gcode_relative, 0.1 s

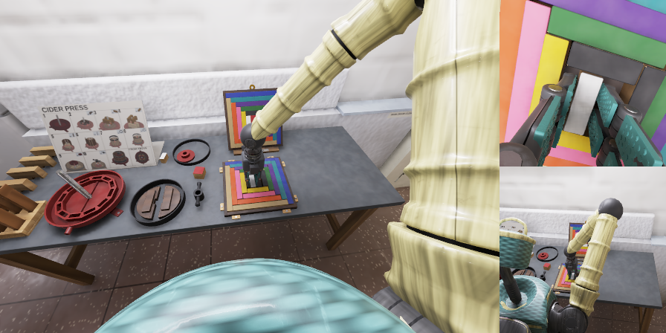R 597 -85 756, 0 0 -100, 0 -100 0, 26. Base. Camera 129 -11 1347, 68 -9 -73, -13 -99 0

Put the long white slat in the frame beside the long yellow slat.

G91 G1 X0.0 Y0.0 Z0.0 A0.3 B0.0 C0.0 S36.2
